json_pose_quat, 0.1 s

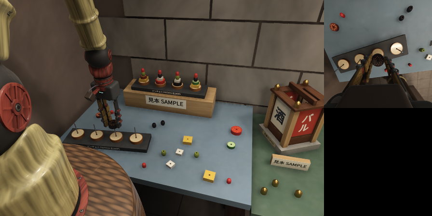R 521 190 113, 1 0 -100, -5 -100 0, 40. Base. Camera -76 -282 685, 75 32 -58, 36 -93 -5
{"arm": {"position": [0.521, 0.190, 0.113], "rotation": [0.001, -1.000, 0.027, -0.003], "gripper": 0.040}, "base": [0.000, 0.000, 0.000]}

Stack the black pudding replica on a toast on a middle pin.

{"arm": {"position": [0.521, 0.190, 0.088], "rotation": [0.001, -1.000, 0.027, -0.004], "gripper": 0.036}}
